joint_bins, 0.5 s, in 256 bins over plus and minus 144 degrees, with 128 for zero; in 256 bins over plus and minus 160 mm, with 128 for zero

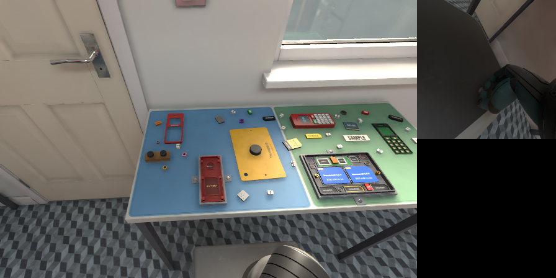R joints 132 113 12 79 -4 23 -160, 63 -123 250, 0 0 -100, 85 53 0, 2, tips 15 27 90, 16 47 92, 5 37 55. Torso joints 355. Base. Head -3 48. Camera 17 154 1325, 67 -4 -74, -5 -100 0

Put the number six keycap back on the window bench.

129 117 129 141 127 126 131 1 128 128 128 128 128 128 128 128 128 128 128 128 128 128 128
